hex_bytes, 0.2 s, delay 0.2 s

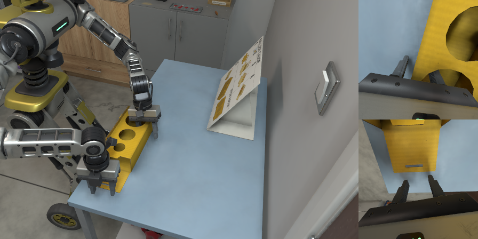R -196 712 477, 0 100 -3, 100 0 -7, 50. L -78 717 734, 15 97 -21, -96 19 21, 49. Base. Camera 1537, 4 65 76, 100 -6 0

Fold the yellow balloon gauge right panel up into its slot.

80E7B586A7FE7FE82A8BA8008008008008008008A6800800800
